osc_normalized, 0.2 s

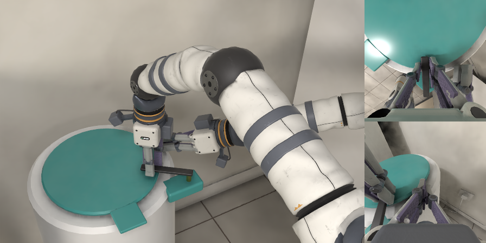R 625 197 666, 64 64 -43, 64 -75 -15, 0. L 561 264 678, 1 0 -100, 79 -61 0, 18. Camera -118 554 1449, 66 -36 -66, -47 -88 1

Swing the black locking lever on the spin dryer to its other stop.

[0.000, 0.000, 0.000, 0.000, 0.000, 0.000, 1.00, 0.000, 0.000, 0.000, 0.000, 0.000, 0.000, 0.78]
